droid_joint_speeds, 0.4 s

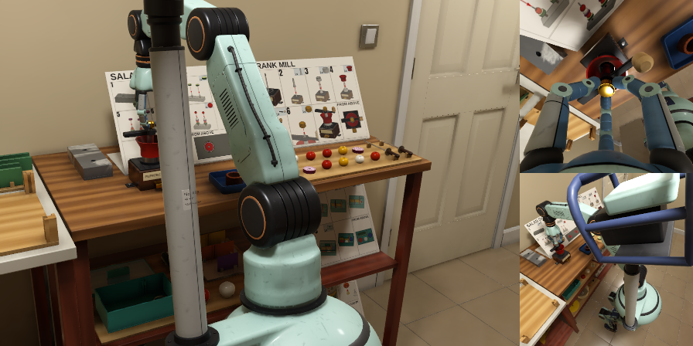R joints -4 23 66 -1 80 166, 549 37 171, 1 0 -100, -95 -31 0, 22, tips 0 -19 147, 17 9 146, -18 9 146. Torso joints 192. Base. Camera -824 517 600, 80 -48 -37, -50 -86 4

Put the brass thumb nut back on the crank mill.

[0.00, 0.00, -0.01, -0.01, 0.01, -1.95, 0.78, 0.000, -0.011, 0.001, 0.009, 0.006, 0.001, -0.007, 0.004, 0.000, 0.000, 0.000, 0.000, 0.000]
